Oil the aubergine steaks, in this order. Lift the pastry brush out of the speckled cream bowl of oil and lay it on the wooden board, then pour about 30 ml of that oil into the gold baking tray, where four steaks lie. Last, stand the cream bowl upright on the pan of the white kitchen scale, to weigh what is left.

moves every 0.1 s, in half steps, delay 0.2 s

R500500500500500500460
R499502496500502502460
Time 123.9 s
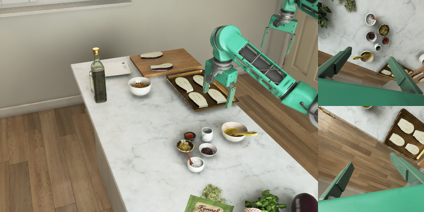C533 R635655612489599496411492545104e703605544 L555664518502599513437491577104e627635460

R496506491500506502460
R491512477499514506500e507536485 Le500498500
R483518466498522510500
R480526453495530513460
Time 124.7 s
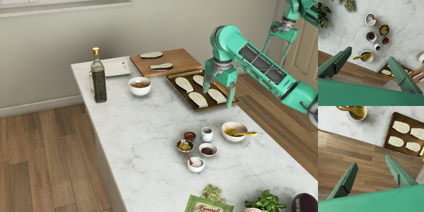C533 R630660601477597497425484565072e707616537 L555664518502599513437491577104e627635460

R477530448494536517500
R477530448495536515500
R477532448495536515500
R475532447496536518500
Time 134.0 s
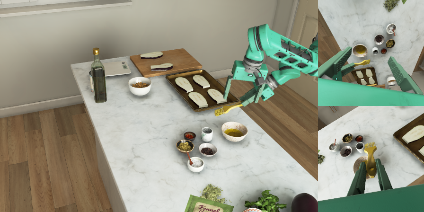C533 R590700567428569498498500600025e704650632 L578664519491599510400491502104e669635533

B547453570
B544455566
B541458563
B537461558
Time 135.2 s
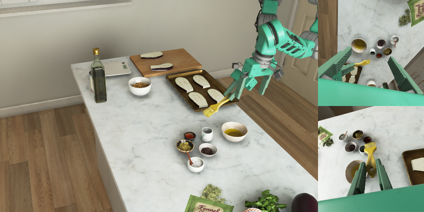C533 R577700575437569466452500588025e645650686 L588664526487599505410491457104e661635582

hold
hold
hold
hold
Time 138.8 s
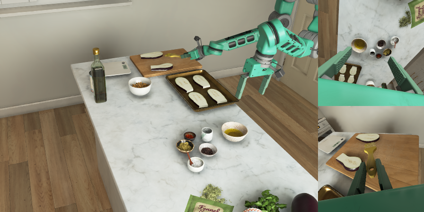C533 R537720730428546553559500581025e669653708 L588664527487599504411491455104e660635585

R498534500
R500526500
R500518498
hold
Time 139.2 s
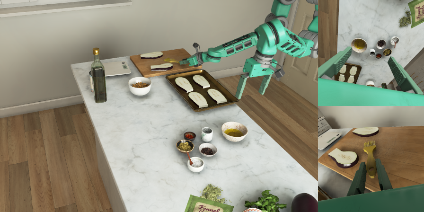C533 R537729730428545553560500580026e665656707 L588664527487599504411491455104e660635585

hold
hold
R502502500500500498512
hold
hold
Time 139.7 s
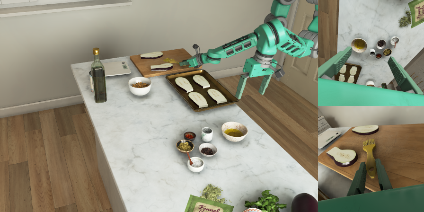C533 R536731730428545553560500580025e664656707 L588664527488599504411491455104e660635585

hold
R500500500
hold
R500496500
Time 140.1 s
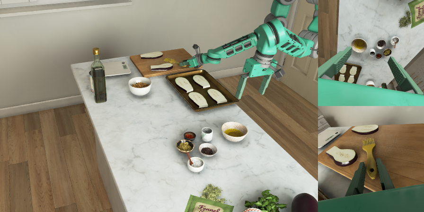C533 R537731730429545553560500580034e664656707 L588664527488599504411491455104e660635585

R501490496
R502478490500502500500
R504458480500504500500
R507438469500504500500
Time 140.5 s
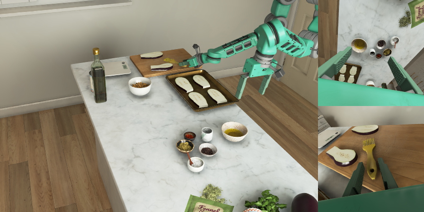C533 R537730730429546553560499580038e664656707 L588664527488599504411491455104e660635585

R515428448
R522428429502496498500
R528444410506486499500e516476540 Le500502500
R532464399509476498500
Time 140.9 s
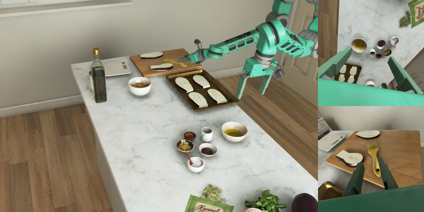C533 R539719723430546555561500579038e667653710 L588664527488599504411491455104e660635585

R534484391509470498500
R535494385509466498500
R538500383509464498500
R538500383509464498500
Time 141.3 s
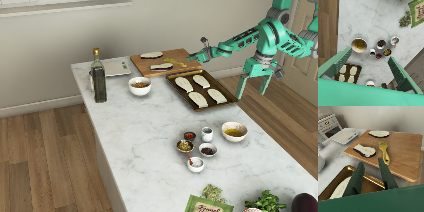C533 R545711701422544545547494588038e669649721 L588664527488599504411491455104e660635584

R536500383508464500500
R536500381508464500500
R540502384509464498500
R540500382509464498500
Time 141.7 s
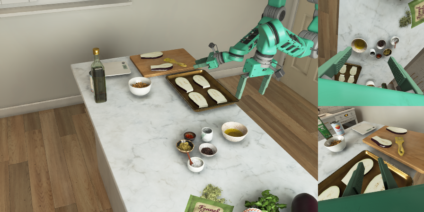C533 R552710680414543530527489596038e666649726 L588664527488599504411491455104e660635584

R540500382509464498500
R538500381511464498500
R540502382511462498500
R543502380509462498500
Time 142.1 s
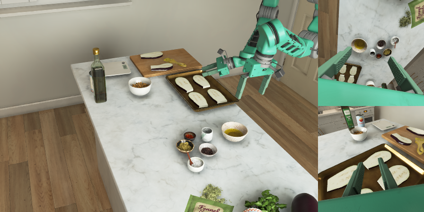C533 R560710656410542511504482598038e658650728 L588664527488599504411491455104e660635584

R543502380509464498500
R543500380509464498500
R543500380509464498500
R544502383509464496500
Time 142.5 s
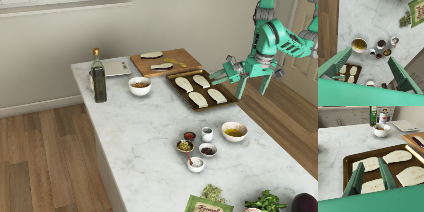C533 R568710633410543491479476595038e651652724 L588664527488599504411491455104e660635584

R544500383509464498500
R546500381509462498500
R548502384509462498500
R548502386509464496500
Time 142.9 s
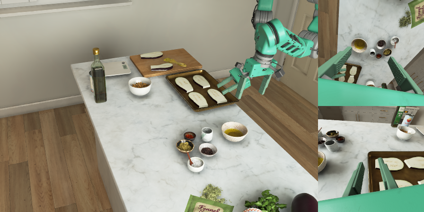C533 R577710609415546473457470585038e647654715 L588664527488599504411491455104e660635584

R548500384509464496500
R546500383509464498500
R548502386509464498500
R548502386509464498500
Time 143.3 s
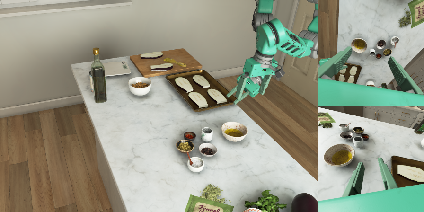C533 R588710583426550454435465567038e645655701 L588664527488599504411491455104e660635584

R550500386509464498500
R549502388509464498500
R544502401509468496500
R536502418507472497500
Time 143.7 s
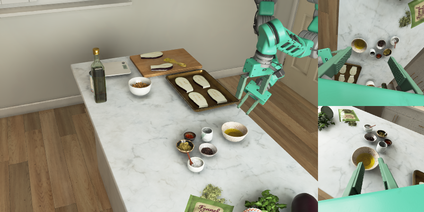C533 R596711563438553443422463550038e644653690 L588664527488599504411491455104e660635585

R525502442505480497500
R516502465502488498500
R505500485502494498500
hold
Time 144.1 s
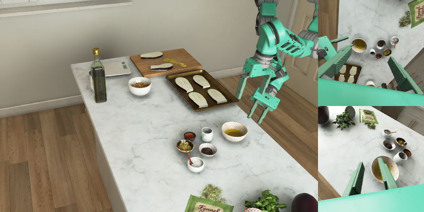C533 R603711545450557435413462532038e643650678 L588664527488599504411491455104e660635584

R498500500
hold
hold
R498508502
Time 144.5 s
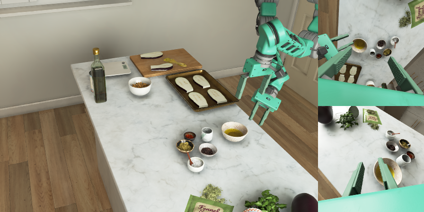C533 R604711543452558434412462530038e643650676 L588664527488599504411491455104e660635584

R495518503
R489534504
R485546503498500500500
R483554504
R482552506
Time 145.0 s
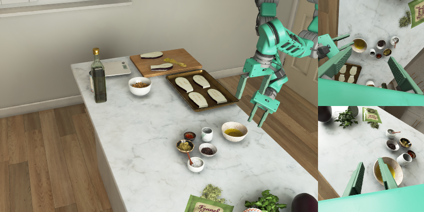C533 R603714543452558434412462530038e642650675 L588664527488599504411491455104e660635584

R485544505
R487536505
R491528504
R493520503
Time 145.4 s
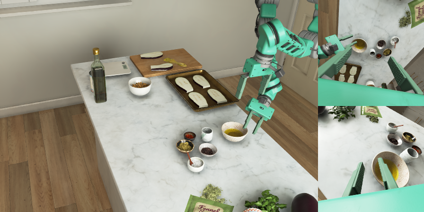C533 R600724544452558433412462530038e641651673 L588664527487599504411491455104e660635584

R496512501
hold
hold
hold
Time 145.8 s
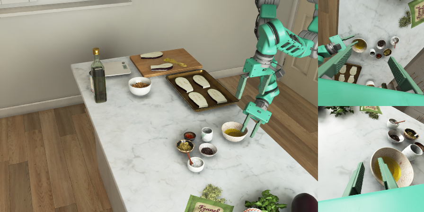C533 R598729545453558433412462530038e641651671 L588664527488599504411491455104e660635584

R500500500500500502463
hold
hold
hold
hold
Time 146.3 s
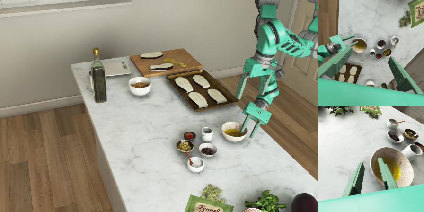C533 R598729545452557433413462530037e641651671 L588664527488599504411491455104e660635584

hold
hold
hold
hold
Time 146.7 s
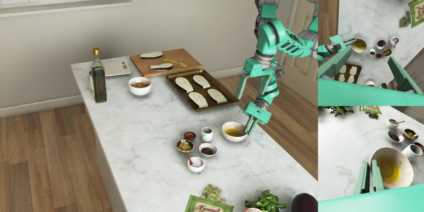C533 R598729545452557433413462530007e641651671 L588664527488599504411491455104e660635584

hold
R500494502
R500482502
R498462500498500500500
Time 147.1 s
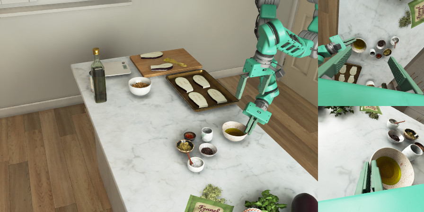C533 R598729545452557433413462530006e641651671 L588664527488599504411491455104e660635584

R498442498
R498438500
R500452500
R500472500
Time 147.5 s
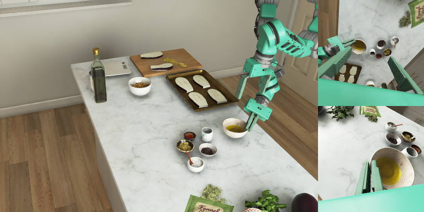C533 R598723545453557433412463530006e641651675 L588664527488599504411491455104e660635584

hold
hold
hold
R494498507500502502500
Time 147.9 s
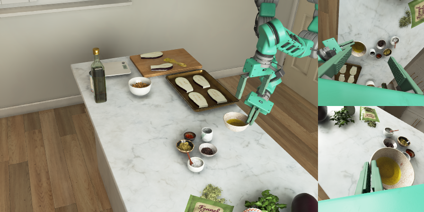C533 R598716545453557433412463530006e641651677 L588664527488599504411491455104e660635584

R490498518500506502500
R479498538500514500500
R472496555498520498500
R461498577498526498500
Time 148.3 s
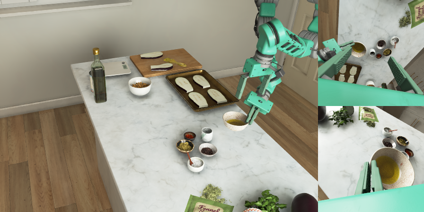C533 R597716547451557434413462532006e641651678 L588664527488599504411491455104e660635584

R455500595497532497500
R449498603497536497500
R448496607497538497500
R445498609497540497500
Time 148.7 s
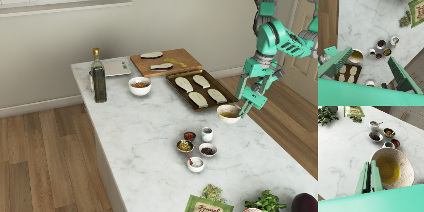C533 R590716562442557442419465547006e643653688 L588664527488599504411491455104e660635584

R447498611497540495500
R447498609497538495500
R449498612499538496500
R449500612498540498500
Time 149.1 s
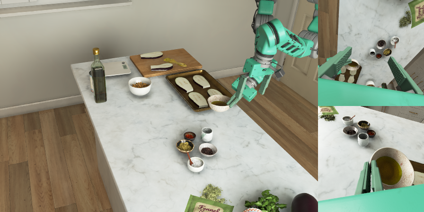C533 R580715584431558458433469568006e644654699 L588664527488599504411491455104e660635584

R449498610498540498500
R449498610497538497500
R451496612495538495500
R456496607491536494500
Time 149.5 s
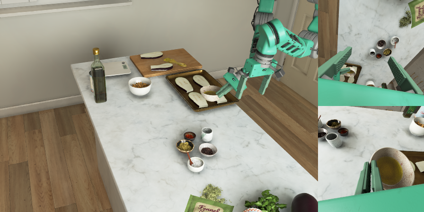C533 R570715606424560476452473584006e647654708 L588664527487599504411491455104e660635584

R461492594485532493500
R474490562477520491500
R487484532471510492500
R495482511469504493500
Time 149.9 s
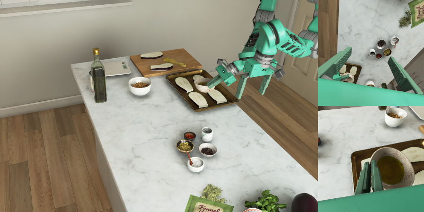C533 R561714627423563490473481594006e651653716 L588664527487599504411491455104e660635584

R498484508469502493500
R499486506471500494500
R498486508472500496500
R498488508478500497500
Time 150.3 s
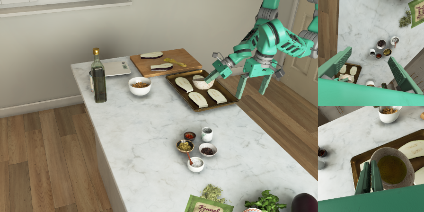C533 R559711632426564480477504597006e657651722 L588664527488599504411491455104e660635584

R498490508482500496500
R499492506484500497500
R499492506484500497500
R498494508484500497500
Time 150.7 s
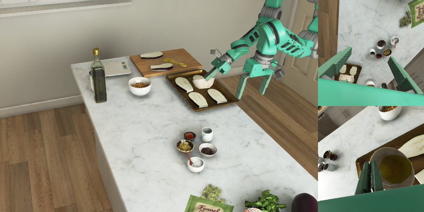C533 R559709633428562470478521595006e662649725 L588664527488599504411491455104e660635584

R498492508484500497500
R498494508488500497500
R499496506492500498500
hold
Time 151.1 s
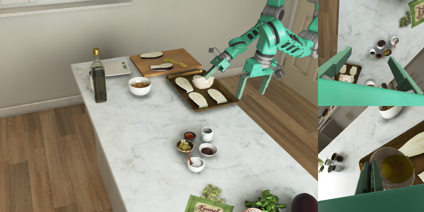C533 R559708635430560462478533592006e666648727 L588664527488599504411491455104e660635584

hold
R500498500500500500500
hold
hold
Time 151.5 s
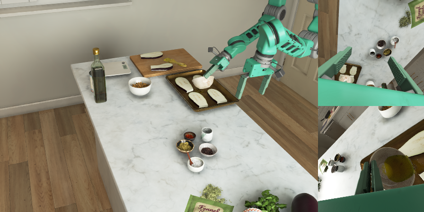C533 R559707635430559460479536591006e667648727 L588664527488599504411491455104e660635584

hold
hold
hold
hold
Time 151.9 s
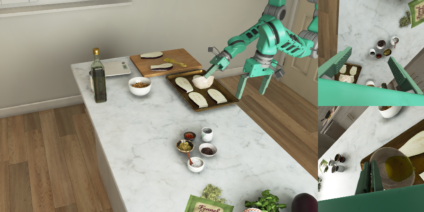C533 R559707635430559460479536591006e667648727 L588664527488599504411491455104e660635584

hold
R500500498504500501500
R501502496508500502500
R502504492516500503500
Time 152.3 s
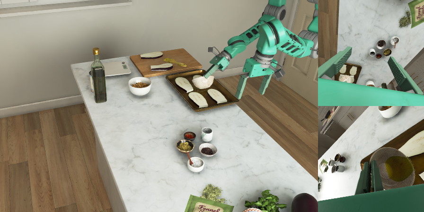C533 R559707635430559460479536591006e667648727 L588664527488599504411491455104e660635584

R502508492521500505500
R502506490529500506500
R502506490533500507500
R501498488535500508500
